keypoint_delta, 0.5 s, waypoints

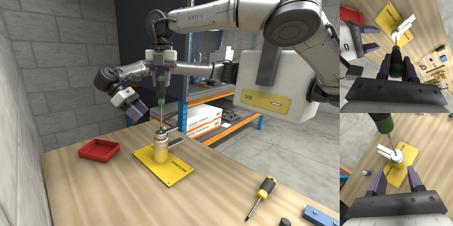R -107 218 559, 69 71 -14, -20 0 -98, 52. L -27 99 548, 0 100 -2, 99 0 -17, 28. Base. Camera 426, 1 36 93, 100 -2 0

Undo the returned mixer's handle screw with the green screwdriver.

R500500500 L506500493453500492538500514 B500500500
